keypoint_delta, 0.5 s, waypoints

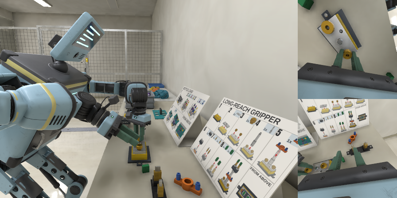R -46 246 528, 82 57 1, 0 1 -100, 36. L -45 339 749, -1 100 0, -76 -1 65, 24. Base. Camera 407, 0 20 98, 100 -1 0

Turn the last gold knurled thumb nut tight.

R500500500 L500500500538500491462499509 B500500500
